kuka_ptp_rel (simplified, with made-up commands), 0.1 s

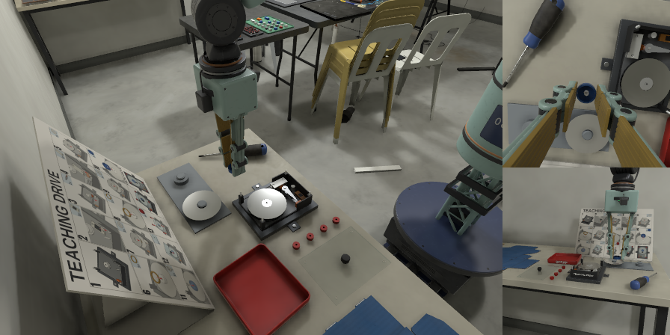R joints 18 56 75 1 50 -19, 925 -293 869, -1 2 -100, 0 100 2, 31. Torso joints 130. Base. Camera 1180 197 1360, -39 -62 -68, -84 55 -3

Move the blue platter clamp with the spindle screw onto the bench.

PTP_REL {A1 0.26, A2 1.07, A3 -0.46, A4 0.01, A5 -0.60, A6 -0.27}
GRIP(22.0)
